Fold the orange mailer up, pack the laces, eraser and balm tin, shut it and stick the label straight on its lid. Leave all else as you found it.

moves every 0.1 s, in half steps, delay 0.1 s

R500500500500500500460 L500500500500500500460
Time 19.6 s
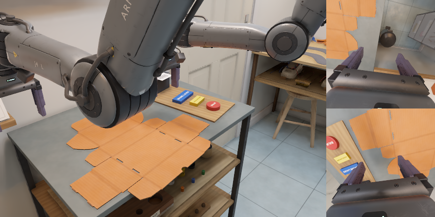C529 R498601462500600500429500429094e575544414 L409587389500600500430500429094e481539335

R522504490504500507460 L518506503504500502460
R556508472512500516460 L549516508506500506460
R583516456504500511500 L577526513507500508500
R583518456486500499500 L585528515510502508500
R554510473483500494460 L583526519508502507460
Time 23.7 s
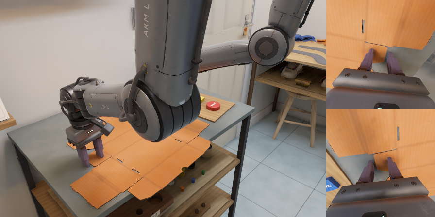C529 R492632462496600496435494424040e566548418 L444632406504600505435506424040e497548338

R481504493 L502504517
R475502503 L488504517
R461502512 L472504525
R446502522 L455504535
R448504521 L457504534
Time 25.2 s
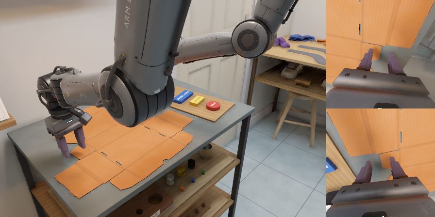C529 R485624471496600496435494424060e559546424 L430624408504600505435506424051e489546342

R583490482501500497500 L529488422498500501526
R573492485 L524492431496500502500
R557494490502500499500 L521494446
R531496496 L512496470
hold
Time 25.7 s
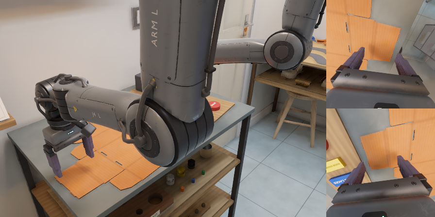C529 R505621467497600497435496424092e577550414 L437621388503600503435504424092e501550326

R498500501
hold
hold
hold
hold
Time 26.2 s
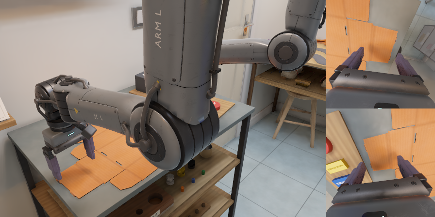C529 R506621467497600497435496424092e578550413 L438621387503600502435504424092e502550325

R501522497 L504522498
R503542496 L505542496
R505544496 L506544495
R504536498500498500500 L505536497
R502528499 L504528498
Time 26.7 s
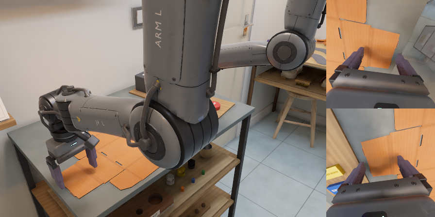C529 R507629466498600497435496424092e577550414 L439629386503600502435504424092e502550326

R499520498 L503520501
R496512495 L504512505
R491508491500500500500 L506508508
R489508487 L511508513502500499500
R489508486 L514508515
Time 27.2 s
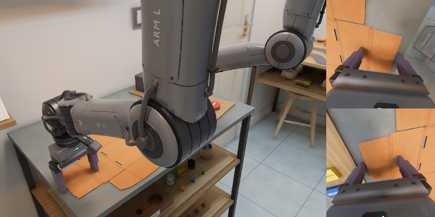C529 R506632466498600498435497424092e577550415 L439632386502600502435503424092e501549326

R494508487
R496506491500500500500 L510508506500500500500
R496502491505500496500 L510504506495500504500
R496498491509500491500 L510500506489500510500
R495496489513500489500 L510498506487500511500
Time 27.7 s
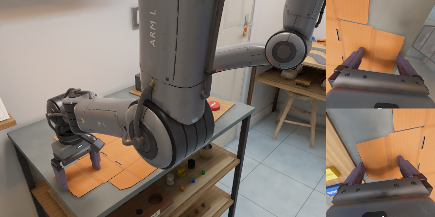C529 R506631465501600501435501424093e577550417 L440631388499600499436499424093e500550326

R495494489513500489500 L510496506489500510500
R494488487 L512490507492500506500
R491480486502500499500 L513480509
R490472483 L515472513
R486470480 L517470516
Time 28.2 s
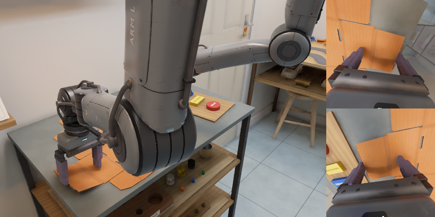C529 R505626464508599509435512425094e580549423 L441626388492599491436488424094e494550321

R483474479 L518474520
R482476476 L522476523
R480478472 L524478526
R481484474 L523486525
R497506495 L506504504
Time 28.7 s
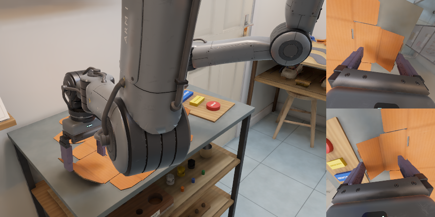C529 R501620460508599510435513425094e581549423 L444620392492599490437487424094e493549321

R517526516 L490524483
R520536519 L485536478
R515532517496500502488 L486534485503502496488
R503502516496500502500 L484504494
R487472519497500504500 L478472510504500498500
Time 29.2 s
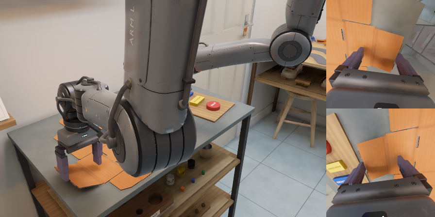C529 R505626464508599508435511424092e580549423 L441626388493599491435489424092e494550321

R457472521494500505500 L472470538506500495500
R428486517490500507500 L472484567509500491500
R407494514491500509500 L473494591512500492500
R402500505491500509500 L480502596510500493500
R412508493493500508500 L493508588508500494500
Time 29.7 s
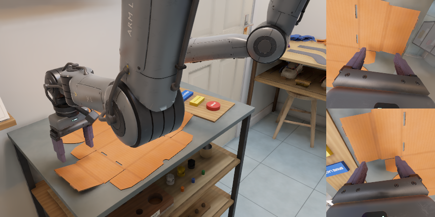C529 R488621469501600501435501424080e566548424 L433621405499600499435499424080e491548335

R429512485495500504500 L502512572506500495500
R463510487 L506510539
R489502496
hold
hold
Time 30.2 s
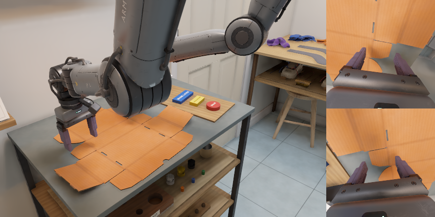C529 R475623466499600498435497424080e552543426 L434623417503600503435504424080e487543348

hold
L500500500
R500518500499500503500 L500516500
R501546502497500504500 L501546502
R503552501 L501552502502498499500
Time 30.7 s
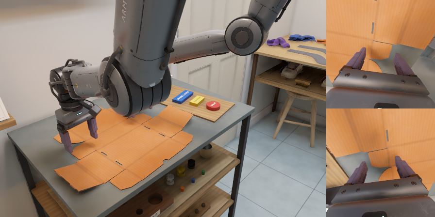C529 R475626466497600497435496424080e552543426 L433626417502600503435504424080e487543349

R500536500 L501534502
R496518495 L502518504
R492508493 L506508508
R489508487 L510508511
R486508485 L512508512
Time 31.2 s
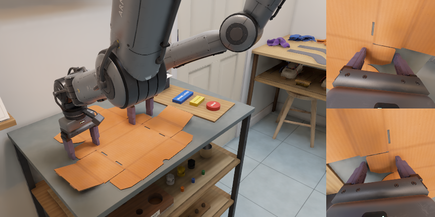C529 R475632466498600497435497424080e549542427 L434632419502600503436504423081e485541352

R490508485 L511508510
L510508506
R495506489500498500500
R495502489508498494500
R494498487513498489500
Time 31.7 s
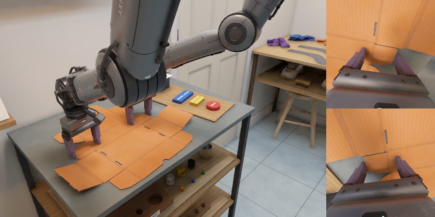C529 R474632465501600501435501424082e548541428 L435632419502600502436503423082e485541353

R494498487513498489500
R493492486
R490480485495498504500
R486466480485498514500
R482454476475498521500
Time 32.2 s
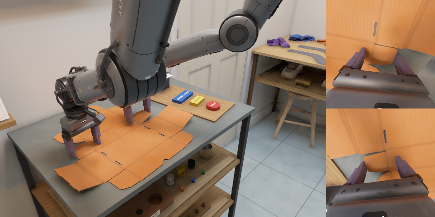C529 R473628465504600504435505424083e548541428 L435632419502600502436503423082e485541353

R484462476476498520500
R490486485e508504489
Re509502514
Re506500517
Re504498518
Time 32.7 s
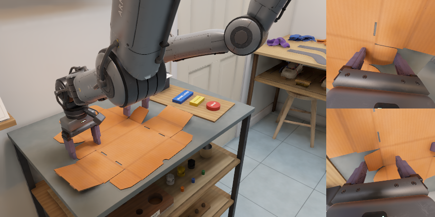C529 R472621463494600494435491424082e552543425 L435632419502600503436503423082e485541353

Re501496521
Re501496524
R496502491495498504474e498494523
R490490483486498511500e496498502
R482476476476500520500e491502476
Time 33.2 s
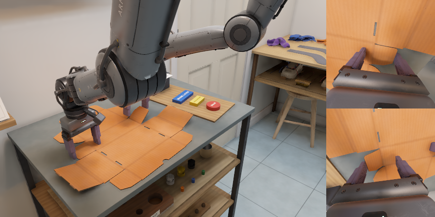C529 R471621462493599492436490424082e553542432 L435632419502600503436503423082e485541353

R479478470474500524500
R479490470476498520500
R479508470483498515500
R473520471487500511500
R477536471492500506500
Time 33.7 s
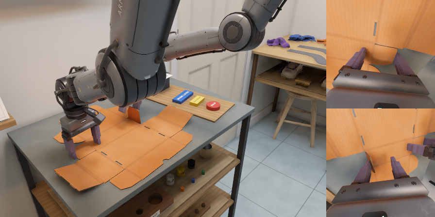C529 R465618455477594473440465428056e549542427 L435632419502600503436503423082e485541353

R483544479
R496546491
R502538499
R504524505 L513508509
L517508512502502499500
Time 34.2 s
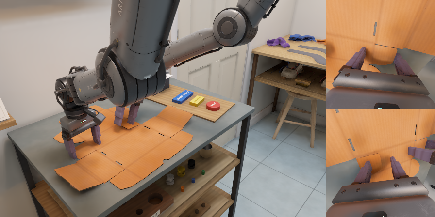C529 R461628451476593471440462429055e546539431 L435632420502600503436503423082e485541353

L518504514497502504500
L516502510489502510500
L515500508486502511500
L514500506486502509500
L517490507496502502500
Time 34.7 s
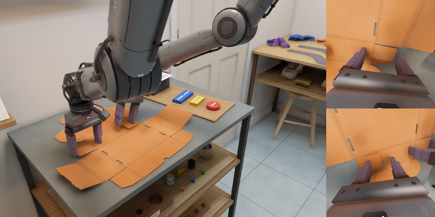C529 R461628452476593472440463429056e546539431 L435631421495600494436492423081e484540354

L519478511507502492500
L520464515519502484500
L521454521525502479500
L519468515519502484500e524508491
Le500506487
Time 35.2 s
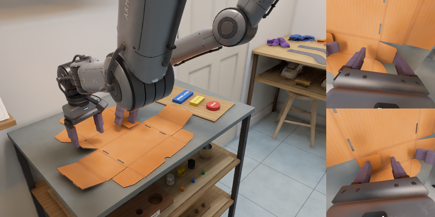C529 R462628452476593473440464429056e546540431 L438622423504600506436507423082e488542352

Le487504486
L508504503503502496500e484502490
Le480498492
Le479498493
Le477496493
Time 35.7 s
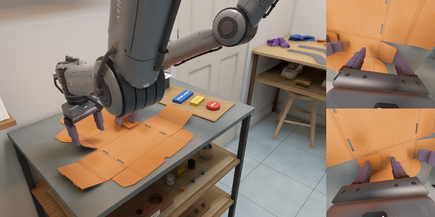C529 R462628452476593472440464429056e546540431 L438621423505600507436509424082e483543347

Le473494495
L509500505505500496474e475494499
L517486512514502487500e499498503
L523474520524502480500e522502509
L526480523525502479500e522502514
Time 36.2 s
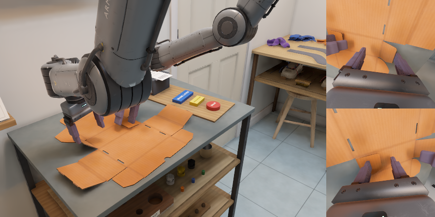C529 R462628452476593472440464429056e546539431 L439617425512598515437519425074e481542347

L530496526522502481500e512498516
L536520534519502484500
L540542536516500488500
L537566531511500490500
L522574514
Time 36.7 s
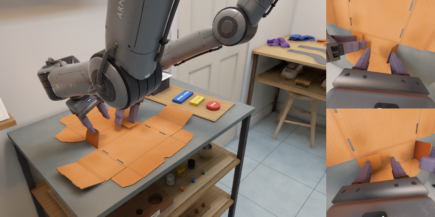C529 R462628452476593472440464429055e546539431 L447619433524593527441536428056e483541351

L506542508
R505510491500500500524 L503528496501500502524
R511492499507500492500 L490498483491500509500
R520472510515500486500 L479472470481500516500
R528468526521500483500 L473470462476500520500
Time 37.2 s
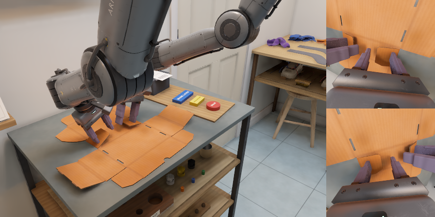C529 R463626452480595477438470427056e547540430 L446626432520595524439531427056e480540352

R540478532522500481500 L477480456476500520500
R554488510519500484500 L501492446481500516500
R566496480513500489500 L529498435486500511500
R579502457507500492500 L551502427490500507500
R584502453505500493500 L559502425494502505500
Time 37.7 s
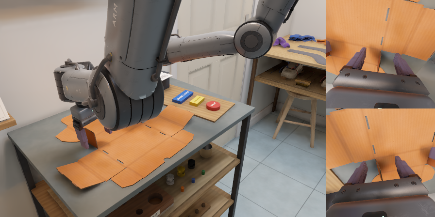C529 R477621454494600493435491424080e559545427 L447621417505600506436508424080e484545341

R586502452505500496500 L561504424
R587506454 L560504422496500502500
R587506456502500499500 L559506420
R586506457 L557506424
R576506459 L552506433
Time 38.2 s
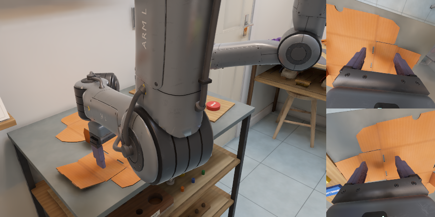C529 R502622441496600497435495424080e583550415 L464622396502600503435504424080e499550319

R560504467499498498500 L543504446498500501500
R532502484 L521502470
hold
hold
hold
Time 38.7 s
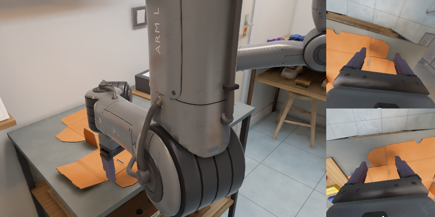C529 R512623435497600497436496423080e597549410 L471623386502600503435503424080e505549306

L502502499
hold
hold
L502502499
hold
hold
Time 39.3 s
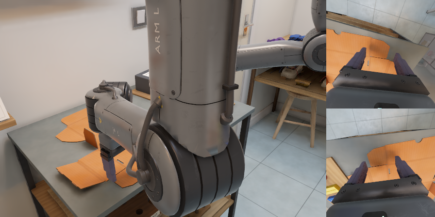C529 R512623435497600497436496423080e596549410 L471623386502600502435503424080e505549306

hold
R502530508500502500500 L500530509502500499500
R504556513e498500541 L501554515
R503548512e497500535 L499544512502500499500
R499526503 L500526504
R495512489 L504514503
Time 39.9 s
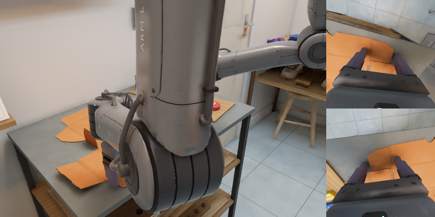C529 R513631438497600497435496424080e596549416 L471631388503600503435504424080e500549307

R491508486 L508510507
R490508483 L512508512
R490508483 L516508515
hold
L510508506502500499500
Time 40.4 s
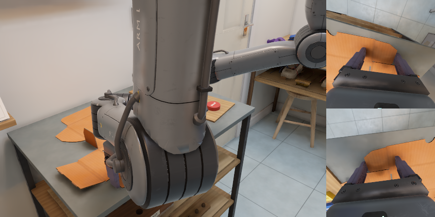C529 R511632436498600498435497424080e595549417 L472632390502600503435503424082e499549308

L510506506495500504500
L511502508489500510500
L511500508487500511500
L511498508489500510500
L514488511498500501500
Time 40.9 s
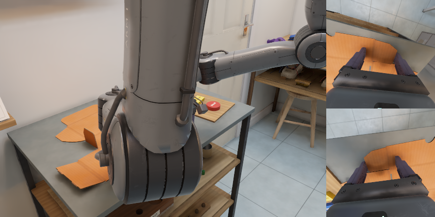C529 R511632436498600498435497424080e595549417 L472631390496600495436494424081e495549309

L516474515511500490500
L521458521523502482500
L522454523527502478500
L518474518519500484500e553500514
Le506500508
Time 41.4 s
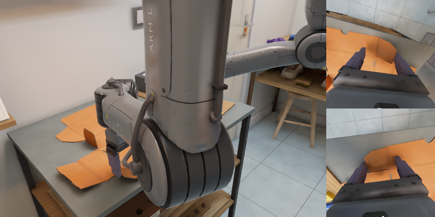C529 R511632436498600498435497424080e594549417 L474621392505600506436508424082e507549310

L509502509506502495474
L515488517516502488500e535500523
L521474525525500479500
L525478528527500478500
L531494532525502479500
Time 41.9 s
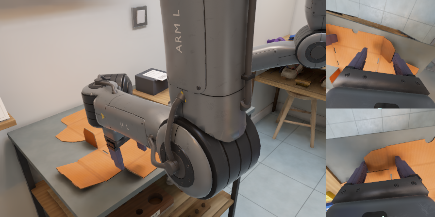C529 R511632436498600498435497424080e594549417 L475617394512598513437518425066e514549315

L526514527519502484500
L528524531514500489500
L525536528508500494500
L516544519
L507544505
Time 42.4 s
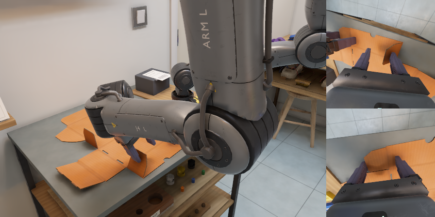C529 R511632436498600498435497424081e594549417 L484621403524593528440537429056e519548321

R497508488 L501538497
R493508486 L499522494
R490506480
R488504479504500498500 L499514494
R490500480511500490500
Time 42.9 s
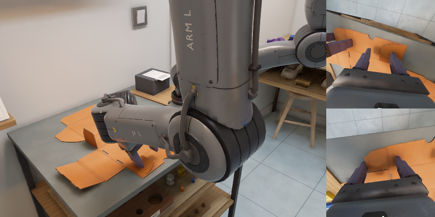C529 R511632436498600498435497424081e594549417 L485628404524593528439537429055e514549319

R491498482513500489500
R491498482511500490500
R491488482502498499500 L503514496
R488474479489498510500
R484460476479500517500
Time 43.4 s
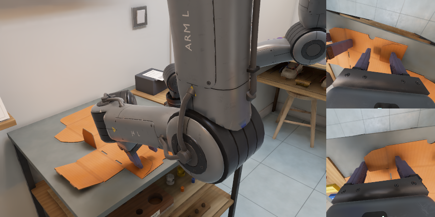C529 R510630435506600507435509425082e593549423 L484628404523593527439536429055e514549319

R481456474475500521500
R485472478482500518500e494500436
Re493500486
Re494502510
R496504491496498502475e494502514
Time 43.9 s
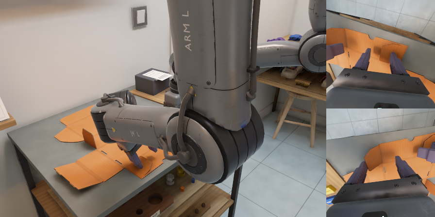C529 R508621432494600494435492425081e593549409 L484628404523593527439536429055e514549319

R490492485487498511500e483500479
R482476476476500520500
R479476470473500522500
R479488470476498520500e454494440
R473512462480498518500
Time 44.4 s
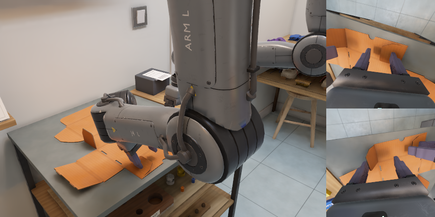C529 R506616430485597483436477426065e587549400 L484628404523593527439536429056e514549319

R468534456483500515500
R470548461489500510500
R482544477
R489542487
R497534495
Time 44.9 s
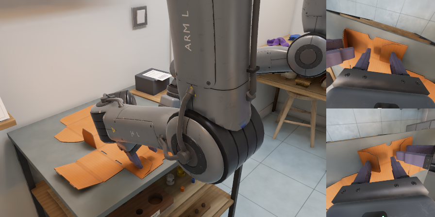C529 R499625420476593472439463430056e586549403 L484628404523593528439536429055e514549319

R503522501
hold
hold
R516482515509500491525 L497486488492500506525
R527456529521500483500 L487456477481500516500
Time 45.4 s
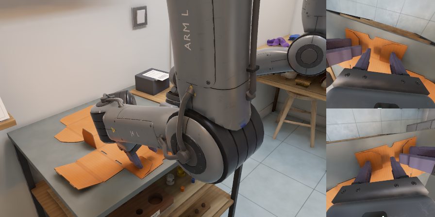C529 R498628420476593472439463429055e586549404 L484628404523593528439536429055e514549319

R531438536524498482500 L476434469478502519500
R524434537523494482534 L471434467480506518523
R507454532516476488500 L481454478487524515500
R487476524513456494500 L494478492492544511500
R469492519510440497500 L502492504495560509500
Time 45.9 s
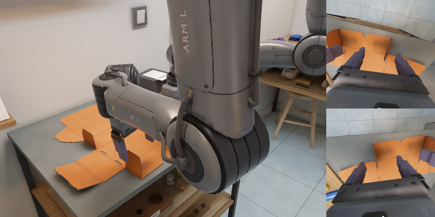C529 R504614429492599490442487419090e587549403 L479614397509599510429513431086e514549315

R462500518508432498500 L509500509497568508500
R459502515508428498500 L509502509497572508500
R459502517508428498500 L509504509499572507500
R461500516506428499500 L511502510498572505500
R460502515506428499500 L511504510496572506500
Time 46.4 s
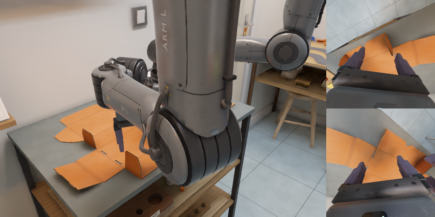C529 R494613434498600495503496400090e574549415 L481613399504600503401505488086e506550318

R459512515506430499500 L511512510499570507500
R460522519504430500500 L509520509502570508500
R464536517503434501500 L506534508504566509500
R471546518500444500500 L504544505504556509500
R484532512500468500500 L501532497502532504500
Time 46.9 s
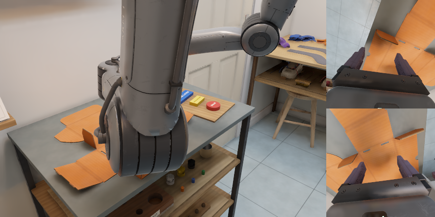C529 R483619439500600500570500428090e560543439 L483619402496600503419495558086e482547319

hold
hold
hold
R498500501
hold
